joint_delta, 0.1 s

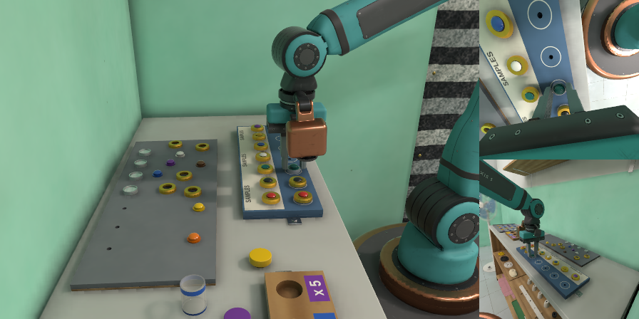R joints -21 -18 132 0 66 -80, 419 137 36, 0 0 -100, -98 -18 0, 26. Camera 401 948 414, 14 -90 -42, -99 -15 -2

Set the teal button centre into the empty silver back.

R500499498500503500500
